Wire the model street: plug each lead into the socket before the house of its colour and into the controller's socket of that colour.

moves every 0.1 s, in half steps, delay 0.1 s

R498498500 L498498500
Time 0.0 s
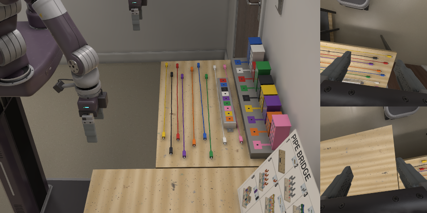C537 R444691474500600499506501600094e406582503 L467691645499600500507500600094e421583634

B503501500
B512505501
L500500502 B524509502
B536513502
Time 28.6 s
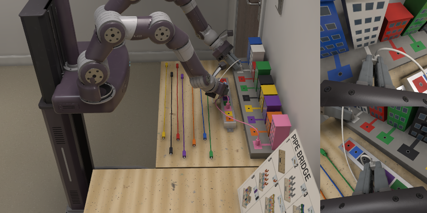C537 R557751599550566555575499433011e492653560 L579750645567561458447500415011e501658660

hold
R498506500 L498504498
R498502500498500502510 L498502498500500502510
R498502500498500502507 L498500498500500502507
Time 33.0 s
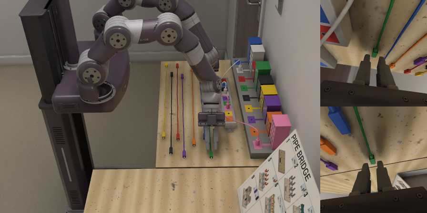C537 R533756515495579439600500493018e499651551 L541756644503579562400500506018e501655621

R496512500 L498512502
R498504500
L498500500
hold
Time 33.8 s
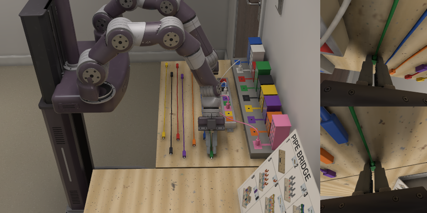C537 R533759515496579439600500493011e500653550 L541759644503579561400500506011e501657621

hold
hold
R500492504498506492500 L500490498500500498500
R499486510497512482500 L500482496498500494500
R501480514497518472500 L500476496494500492500
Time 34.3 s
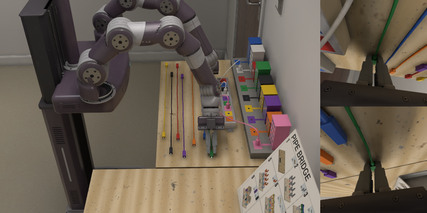C537 R534758515497579438599495490011e500653551 L541758644504579561400501506011e501656621

R501474518496524466500 L500470496492500492500
R503468528498526460500 L506464492491498488500
R506464536500524456500 L510460491487496483500
R510462547502524454500 L515462489483496479500
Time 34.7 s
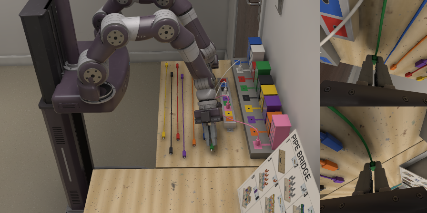C537 R535753520508576436591468474011e496649554 L543752642511582556401510505011e498649622

R509460555504522454500 L519464487479496475500
R511460563508520452500 L523466483477494473500
R512460571512518453500 L527468481473494473500
R514460575514518453500 L531474480471494473500
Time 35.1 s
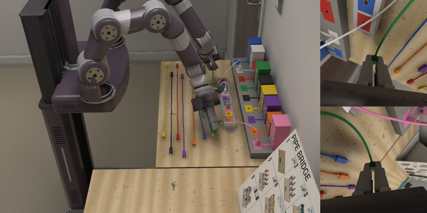C537 R538744533526573436568440459011e488643561 L547744639525587543404529497011e492640626

R516460579518516453500 L535478478469494472500
R516464583522514455500 L539482476467492472500
R516466585524514457500 L539484472463492472500
R518468583528516459500 L542488468461492474500
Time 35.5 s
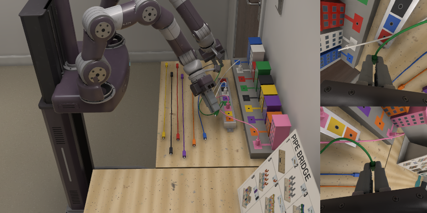C537 R542736551544569442539428443011e480639568 L556740634541588524413545483011e488637630

R518470581532516460500 L542492466459492476500
R516476577532516462500 L542494464457494480500
R516482573534518464500 L542498462457494482500
R515490567536520466500 L540502460455494486500
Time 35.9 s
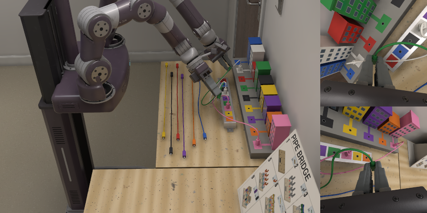C537 R546730568558565451509435424011e474639573 L565738626555584499422550463011e487638634

R515496559538520468500 L536502460452496490500
R516506549538520470500 L534504460452496496500
R514516539539522472500 L530506461450496499500
R514526531539524474500 L526508463450496503500
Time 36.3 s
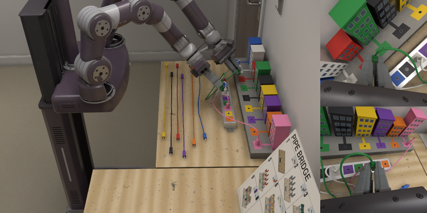C537 R550731580566563459483460410011e472643577 L573740617559576474427537443011e493642637

R515534521537526476500 L520508467450498505500
R511540511533524480500 L511508475453498510500
R510540505529520483500 L507508480459498510500
R508532500521514487500 L503506486472498509500
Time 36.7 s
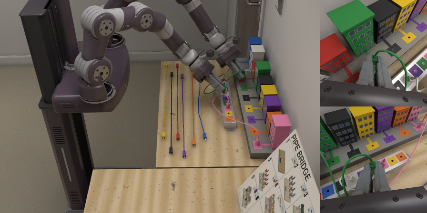C537 R553739585570561463461489409011e474651579 L577741611556566449427510433011e502648641

R502522496514510493500 L500502494482498505500
R500510496 L498500496492500502500
R498502498502500498500
hold
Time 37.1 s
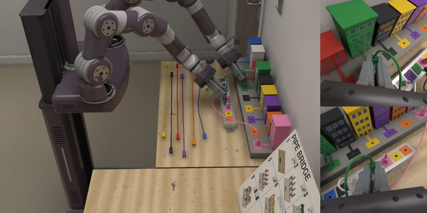C537 R554743584571561464455499411011e475656579 L578742610554561442427500432011e504652643

hold
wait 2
L498496498
hold
hold
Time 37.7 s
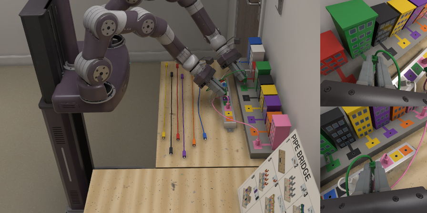C537 R554743584571560464456499410011e475656579 L578742610554561442427500432011e504652643

L498498498
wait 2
R504502496 L498504500
R508506492498502498500 L498510500498500500500
R509512490 L498514500
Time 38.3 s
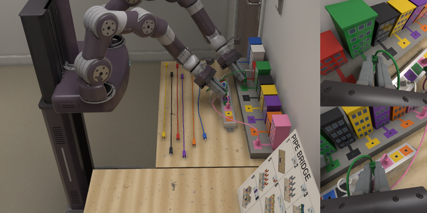C537 R555744584571560464455499411011e475657579 L578743610554561442427500432011e505652643

R506514492498500498500 L496516500498500500500
R502512496 L496514500
R500508498 L498512498
R498508498 L498510498
